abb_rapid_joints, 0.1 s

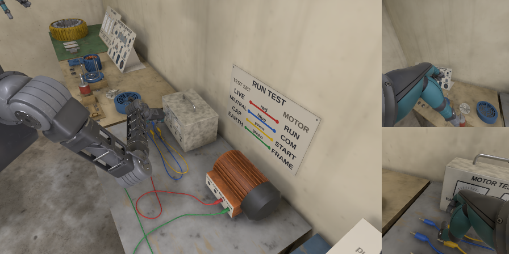R joints 10 29 -27 96 -4 -63 90, 579 -264 53, 31 27 -91, 67 -74 1, 12, tips 17 28 107, 18 66 108, 7 43 74, -10 40 66. L joints 53 46 -5 104 67 -90 33, 574 318 561, 20 -47 -86, -98 -2 -22, 96, tips 15 12 123, 21 -106 124, 4 -106 125, -13 -107 122. Torso joints 449. Base. Camera -310 -702 840, 73 20 -65, 26 -96 0
T_ROB_R: MoveAbsJ [9.9,28.5,-26.9,96.1,-4.1,-62.9,90.0], vmax, fine, tool0;
T_ROB_R: g_MoveTo 12.0;
T_ROB_R: Set_thumb [17.2,27.6,106.8];
T_ROB_R: Set_index [17.6,66.1,107.8];
T_ROB_R: Set_middle [6.5,43.1,73.9];
T_ROB_R: Set_ring [-10.2,39.9,66.0];
T_ROB_L: MoveAbsJ [53.0,46.5,-4.9,104.1,67.4,-90.4,33.3], vmax, fine, tool0;
T_ROB_L: g_MoveTo 96.0;
T_ROB_L: Set_thumb [15.0,12.0,123.1];
T_ROB_L: Set_index [21.1,-105.6,124.2];
T_ROB_L: Set_middle [4.0,-106.2,125.3];
T_ROB_L: Set_ring [-12.6,-106.9,121.5];
Set_torso [448.8];
Set_base [0.0,0.0,0.0];

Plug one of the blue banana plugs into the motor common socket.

T_ROB_R: MoveAbsJ [11.3,27.1,-27.7,93.9,-5.1,-63.0,89.8], vmax, fine, tool0;
T_ROB_R: g_MoveTo 11.8;
T_ROB_R: Set_thumb [16.7,27.3,107.2];
T_ROB_R: Set_index [17.5,66.3,107.9];
T_ROB_R: Set_middle [6.5,43.1,74.0];
T_ROB_R: Set_ring [-10.3,40.3,65.3];
T_ROB_L: MoveAbsJ [53.1,46.5,-4.9,103.9,67.4,-90.4,33.2], vmax, fine, tool0;
Set_base [0.1,-0.1,0.0];
